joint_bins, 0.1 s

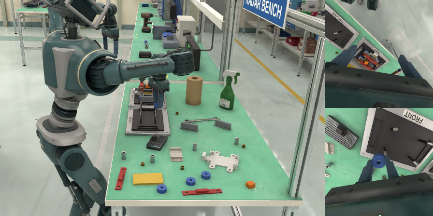R joints 106 41 -110 121 -84 77 -103, 374 -143 987, 0 -1 -100, 0 100 -1, 32. L joints -15 127 37 123 -51 84 -132, 328 256 1162, 0 0 -100, 0 100 0, 110. Torso joints 430. Base. Camera -500 -1425 1619, 53 75 -39, 83 -56 3

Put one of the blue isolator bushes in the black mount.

128 124 128 128 128 126 132 0 128 128 128 128 128 128 128 255 127 128 128 128
